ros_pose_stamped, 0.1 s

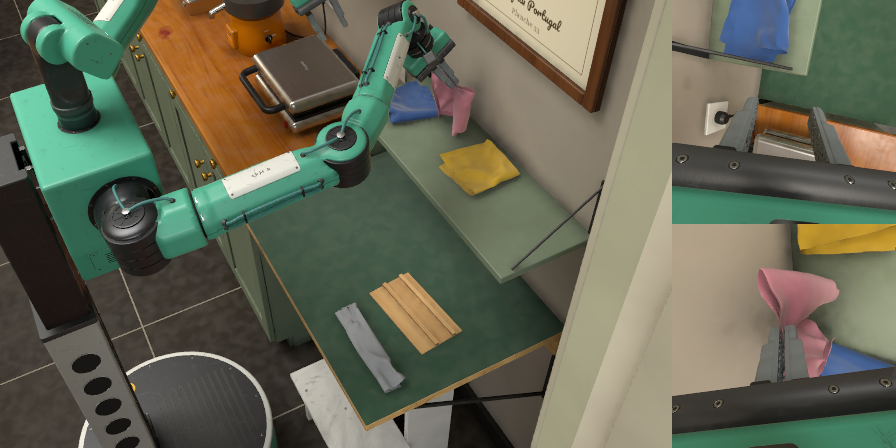R 851 -67 461, 55 -21 -81, -84 -9 -54, 3. L 684 198 510, 30 -32 -90, -95 0 -31, 50. Base. Camera 25 -1251 1504, 28 63 -72, 89 -45 -5
right_pose: {position: {x: 0.8512, y: -0.0668, z: 0.4612}, orientation: {x: -0.682, y: 0.663, z: -0.283, w: 0.122}}
right_gripper: {position: 0.0031}
left_pose: {position: {x: 0.6837, y: 0.1977, z: 0.5098}, orientation: {x: 0.672, y: -0.706, z: 0.223, w: 0.002}}
left_gripper: {position: 0.0504}
base: {forward: 0.0000, left: 0.0000, turn_left: 0.000}

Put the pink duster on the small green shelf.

right_pose: {position: {x: 0.8366, y: -0.0667, z: 0.4471}, orientation: {x: -0.680, y: 0.663, z: -0.285, w: 0.127}}
right_gripper: {position: 0.0006}
left_pose: {position: {x: 0.6838, y: 0.1979, z: 0.5098}, orientation: {x: 0.672, y: -0.706, z: 0.223, w: 0.002}}
